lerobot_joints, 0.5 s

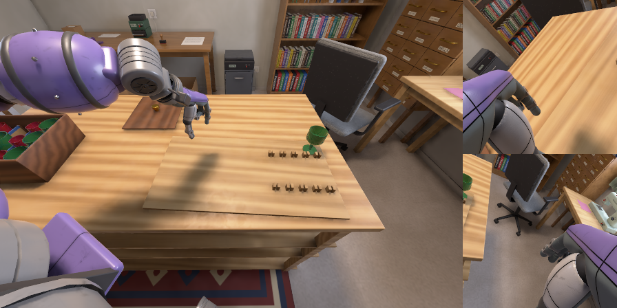R joints 90 112 -33 137 -81 71 -145, 345 -340 290, 0 0 -100, 100 0 0, 96, tips 15 -12 123, 21 106 124, 4 106 125, -13 107 122. L joints 134 86 -107 129 62 -63 51, 456 316 144, -1 0 -100, -100 -2 1, 40, tips 15 -9 124, 15 -84 126, 7 -44 74, -10 -40 66. Torso joints 400. Base. Head 30 48. Camera 165 40 458, 58 34 -74, 50 -87 0
{"right_j1.pos": 89.6, "right_j2.pos": 112.2, "right_j3.pos": -32.8, "right_j4.pos": 137.1, "right_j5.pos": -80.9, "right_j6.pos": 70.6, "right_j7.pos": -145.2, "right_grip.pos": 100, "right_thumb_x.pos": 15.0, "right_thumb_y.pos": -12.0, "right_thumb_z.pos": 123.1, "right_index_x.pos": 21.1, "right_index_y.pos": 105.6, "right_index_z.pos": 124.2, "right_middle_x.pos": 4.0, "right_middle_y.pos": 106.3, "right_middle_z.pos": 125.3, "right_ring_x.pos": -12.5, "right_ring_y.pos": 106.7, "right_ring_z.pos": 121.6, "left_j1.pos": 134.4, "left_j2.pos": 86.2, "left_j3.pos": -106.9, "left_j4.pos": 128.9, "left_j5.pos": 62.5, "left_j6.pos": -63.2, "left_j7.pos": 51.1, "left_grip.pos": 41, "left_thumb_x.pos": 15.0, "left_thumb_y.pos": -9.5, "left_thumb_z.pos": 124.3, "left_index_x.pos": 14.8, "left_index_y.pos": -84.2, "left_index_z.pos": 125.6, "left_middle_x.pos": 6.6, "left_middle_y.pos": -44.0, "left_middle_z.pos": 73.8, "left_ring_x.pos": -9.9, "left_ring_y.pos": -40.4, "left_ring_z.pos": 65.7, "t1.pos": 400.3, "forward.pos": 0.0, "left.pos": 0.0, "turn_left.pos": 0.0, "pan.pos": 30.1, "tilt.pos": 47.9}

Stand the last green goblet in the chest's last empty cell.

{"right_j1.pos": 89.7, "right_j2.pos": 112.2, "right_j3.pos": -32.8, "right_j4.pos": 137.0, "right_j5.pos": -80.8, "right_j6.pos": 70.7, "right_j7.pos": -145.2, "right_grip.pos": 100, "right_thumb_x.pos": 14.9, "right_thumb_y.pos": -12.0, "right_thumb_z.pos": 123.1, "right_index_x.pos": 21.1, "right_index_y.pos": 105.6, "right_index_z.pos": 124.2, "right_middle_x.pos": 3.9, "right_middle_y.pos": 106.3, "right_middle_z.pos": 125.3, "right_ring_x.pos": -12.6, "right_ring_y.pos": 106.7, "right_ring_z.pos": 121.6, "left_j1.pos": 131.7, "left_j2.pos": 56.6, "left_j3.pos": -106.9, "left_j4.pos": 113.4, "left_j5.pos": 63.8, "left_j6.pos": -57.6, "left_j7.pos": 56.9, "left_grip.pos": 41, "left_thumb_x.pos": 14.1, "left_thumb_y.pos": -8.8, "left_thumb_z.pos": 124.2, "left_index_x.pos": 14.9, "left_index_y.pos": -84.8, "left_index_z.pos": 125.6, "left_middle_x.pos": 6.7, "left_middle_y.pos": -44.0, "left_middle_z.pos": 73.9, "left_ring_x.pos": -9.5, "left_ring_y.pos": -40.7, "left_ring_z.pos": 65.5, "t1.pos": 399.8, "forward.pos": 0.0, "left.pos": 0.1, "turn_left.pos": 0.0, "pan.pos": 30.1, "tilt.pos": 47.9}
